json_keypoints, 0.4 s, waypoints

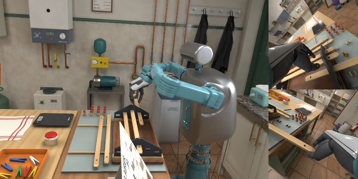R 458 -313 947, -1 34 -94, 100 2 0, 8, tips 16 31 124, 16 62 125, 6 45 63. L 484 57 1031, 0 0 -100, -97 -23 0, 14, tips 15 -26 124, 15 -67 126, 6 -43 74. Base. Camera 626 1317 1516, -10 -95 -31, -99 8 6
{"right": {"points": [458.4, -354.0, 1060.1, 443.8, -313.4, 947.3, 471.4, -312.8, 947.3], "thumb": [16.0, 31.0, 123.8], "index": [15.5, 62.2, 125.3], "middle": [6.3, 45.1, 62.7]}, "left": {"points": [484.0, 57.4, 1151.1, 467.2, 53.0, 1031.2, 500.4, 60.7, 1031.1], "thumb": [15.0, -26.2, 124.4], "index": [15.3, -67.2, 125.7], "middle": [6.1, -43.3, 74.5]}, "base": [0.0, 0.0, 0.000]}

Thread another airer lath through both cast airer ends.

{"right": {"points": [459.1, -250.4, 1059.5, 447.0, -209.6, 946.9, 467.0, -208.8, 946.8], "thumb": [16.9, 47.0, 118.9], "index": [18.3, 45.5, 119.7], "middle": [6.3, 45.2, 62.8]}, "left": {"points": [501.3, 160.7, 1149.6, 485.1, 155.1, 1029.7, 516.5, 167.6, 1029.6], "index": [15.2, -67.3, 125.7], "middle": [6.0, -43.6, 74.7]}, "base": [0.1, 0.0, 0.000]}
